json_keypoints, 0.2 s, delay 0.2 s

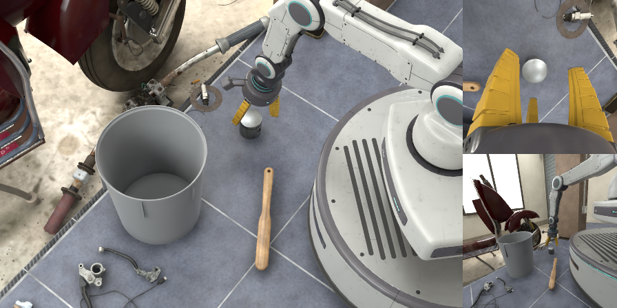R 370 -357 96, 14 -16 -98, 17 -97 19, 87. Camera 580 711 1687, -8 -51 -86, -99 13 1
{"arm": {"points": [353.0, -337.6, 213.3, 361.2, -305.5, 86.1, 379.3, -409.1, 106.2]}}

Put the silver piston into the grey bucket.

{"arm": {"points": [355.1, -334.6, 172.0, 363.1, -303.0, 44.8, 381.2, -406.1, 65.1]}}
